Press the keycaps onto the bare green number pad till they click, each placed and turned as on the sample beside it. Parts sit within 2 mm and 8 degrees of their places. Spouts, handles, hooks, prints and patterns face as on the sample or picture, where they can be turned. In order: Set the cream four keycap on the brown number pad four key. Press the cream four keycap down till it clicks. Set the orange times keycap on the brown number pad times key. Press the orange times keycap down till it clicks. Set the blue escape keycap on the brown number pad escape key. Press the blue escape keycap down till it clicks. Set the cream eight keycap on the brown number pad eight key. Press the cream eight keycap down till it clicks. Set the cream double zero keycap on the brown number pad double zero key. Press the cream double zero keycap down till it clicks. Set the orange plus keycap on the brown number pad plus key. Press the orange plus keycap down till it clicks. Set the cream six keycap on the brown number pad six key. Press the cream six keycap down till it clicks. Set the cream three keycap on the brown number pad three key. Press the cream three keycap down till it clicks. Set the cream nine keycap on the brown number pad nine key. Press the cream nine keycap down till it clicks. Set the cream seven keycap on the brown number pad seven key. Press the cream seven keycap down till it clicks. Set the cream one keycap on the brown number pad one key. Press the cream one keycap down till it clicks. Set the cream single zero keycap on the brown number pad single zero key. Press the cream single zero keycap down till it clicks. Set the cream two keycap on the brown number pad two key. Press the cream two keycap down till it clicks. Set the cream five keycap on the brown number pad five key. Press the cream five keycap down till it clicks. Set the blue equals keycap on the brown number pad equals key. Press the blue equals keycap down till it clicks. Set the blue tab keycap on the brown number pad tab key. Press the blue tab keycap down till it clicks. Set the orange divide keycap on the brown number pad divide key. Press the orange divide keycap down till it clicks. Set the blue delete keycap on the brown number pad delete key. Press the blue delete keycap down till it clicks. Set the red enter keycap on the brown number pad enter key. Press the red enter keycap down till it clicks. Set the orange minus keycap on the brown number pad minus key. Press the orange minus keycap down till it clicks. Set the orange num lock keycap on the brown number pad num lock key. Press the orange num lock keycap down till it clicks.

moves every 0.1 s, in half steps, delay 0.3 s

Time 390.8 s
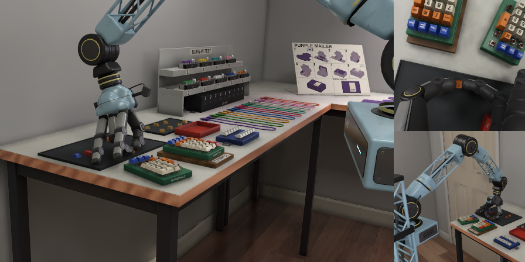C514 R457582526534593485467497406010t500482658i530624658m500515661r470626656e515441509

R502518500i500494505r500493506
R502524500
R502530498i500498501m500497499
R500530498t500501501i500501499
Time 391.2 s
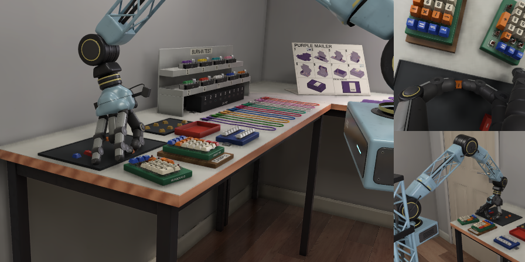C514 R457583526533593485467496406011t500481657i530616664m500515660r470625656e515441510

Ri500501499
R500526498i500498501r500493506
R500522498
R500518498
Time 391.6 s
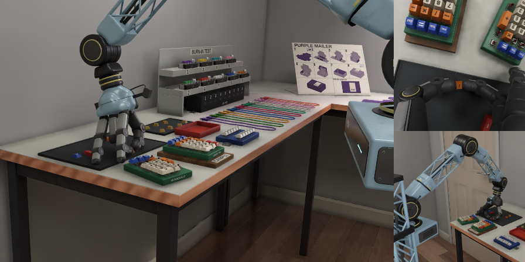C514 R457583526532593485467496406011t500481655i530614666m500516659r470626655e516441510

R500516498
R500512498
R500510498
R502506498
R502504500
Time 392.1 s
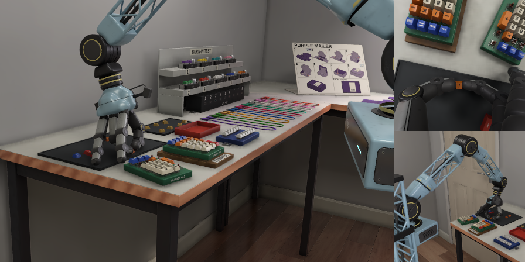C514 R457583526533593485467496406011t500481656i530611667m500516659r470626655e516441510

R502502500
R502498500
R502494500r500493506
R500490500
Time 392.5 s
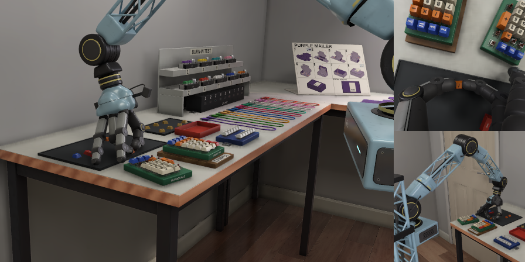C514 R457583526533593485467497406011t500481657i530611667m500515660r470626656e516441510

R500486500t500502499r500493506
R500482500r500492506
R502482500r500492506
R500488500r500493505
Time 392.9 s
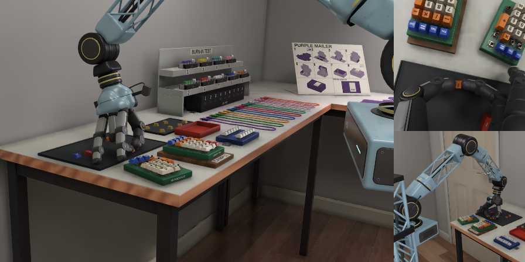C514 R457581526534593486467498406011t500481658i530611667m500515660r470623659e516440509

R500496500
hold
hold
R507488485500506500500
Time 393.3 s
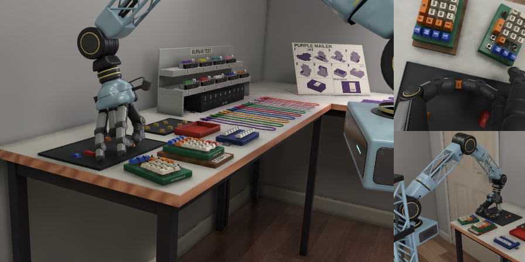C514 R457578526535593487467499406011t500481658i530611667m500515660r470613666e517438508

R513476465502512500500
R527474434502522500500
R535482411502532498500
R543488401502538498500
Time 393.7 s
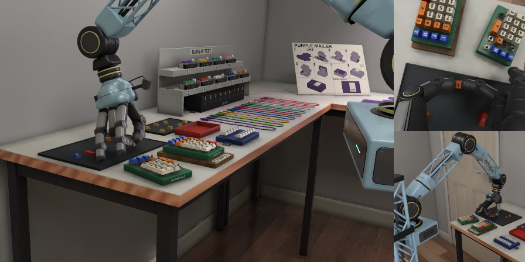C514 R459576523534593486463499407011t500481658i530611667m500515660r470611667e518435506

R541488399502538498500
R537492409500534500500
R530500424500528498500
R520508450500518498500
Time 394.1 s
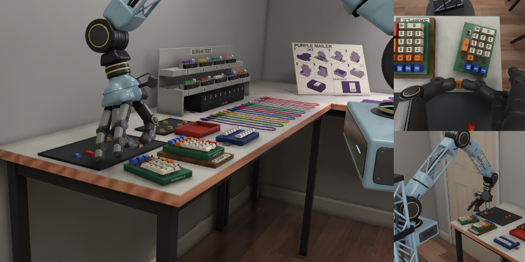C514 R466573503531593480442501419011t500481658i530611667m500515660r470611667e523425498

R512514473498510500500t500503498i500499501r500499501
R505510492498504500500
R502504498t500502499m500498500
hold
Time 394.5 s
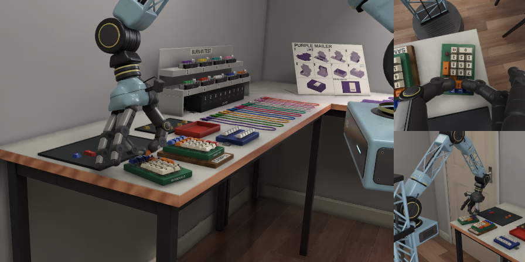C514 R471574492528593476431502428011t500481658i530611667m500515660r470611667e525421494

hold
hold
Rt500502499m500496498
hold
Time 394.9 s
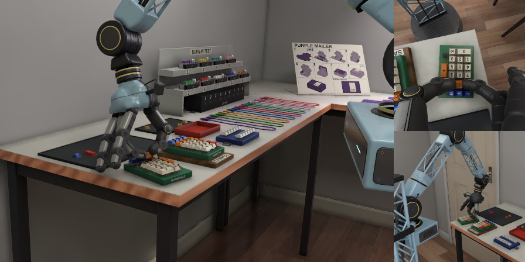C514 R471575491528593475430502428010t500481657i530610668m500515661r470610668e525422494

hold
R500506498493502509500
R502512498487504513500
R504512502489504511500
R500510500
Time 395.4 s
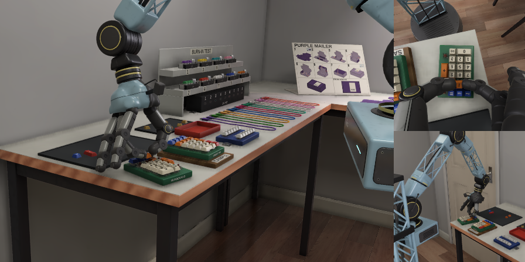C514 R471575491526593474430499429010t500481657i530610668m500515661r470610668e526422495

hold
R500504500
hold
hold
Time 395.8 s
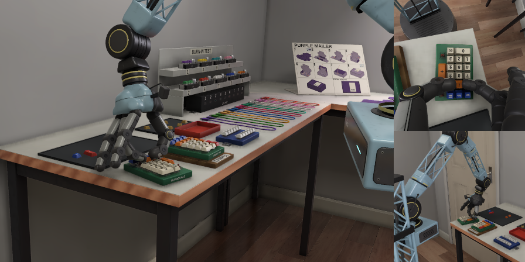C514 R471577491521593469429493430010t500481657i530610668m500515661r470610668e527422499

R500502500
hold
hold
R502502500
R504502498
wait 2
